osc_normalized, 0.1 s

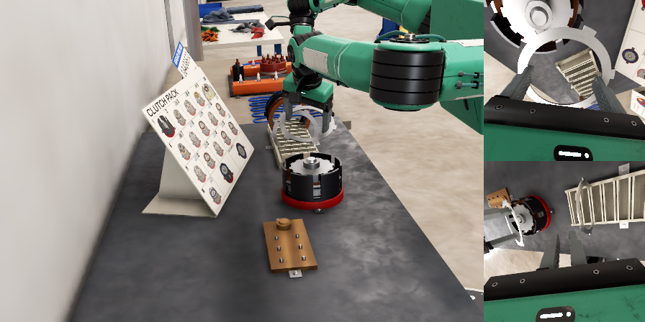R 489 -215 1103, 15 45 -88, -3 -89 -46, 15. L 504 0 1035, -3 -39 -92, 79 -57 21, 90. Camera 699 1196 1450, -2 -92 -39, -100 5 -7

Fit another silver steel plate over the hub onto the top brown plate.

[0.015, -0.099, -0.056, -0.097, 0.035, 0.013, 0.72, 0.002, 0.060, -0.045, 0.103, -0.016, -0.036, -0.69]
